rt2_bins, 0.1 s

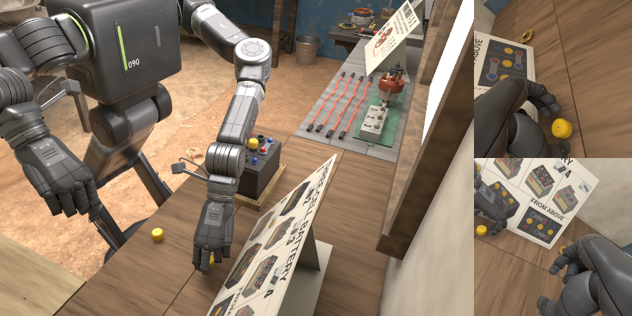R 324 -394 237, 0 0 -100, 100 0 0, 20, tips 15 22 124, 15 72 126, 6 44 74, -10 41 66, -21 39 59. L 460 -231 35, 0 0 -100, -39 92 1, 40, tips 15 -19 125, 24 -74 126, 6 -74 125, -10 -41 66, -22 -39 60. Base. Camera 780 -587 671, -46 65 -61, 81 58 2

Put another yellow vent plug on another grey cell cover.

0 128 128 128 128 128 128 201 128 128 128 128 128 128 128 128 128 128 128 128 128 128 128 128 128 127 127 127 128 150 128 128 128 128 128 128 128 128 128 128 128 128 128 128 128 128 128 128
